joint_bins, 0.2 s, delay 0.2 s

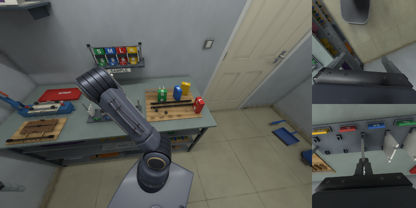R joints -17 44 -43 90 -15 31 55, 554 -395 121, 23 -36 -91, 84 54 0, 5. L joints -15 12 2 98 -20 77 24, 409 176 302, 0 0 -100, 0 100 0, 110. Torso joints 566. Base. Head -63 49. Camera 8 -70 737, 29 -59 -75, -89 -45 0

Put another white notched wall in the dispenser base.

128 128 128 128 128 128 128 1 128 128 128 128 128 128 128 255 128 128 128 128 128 128
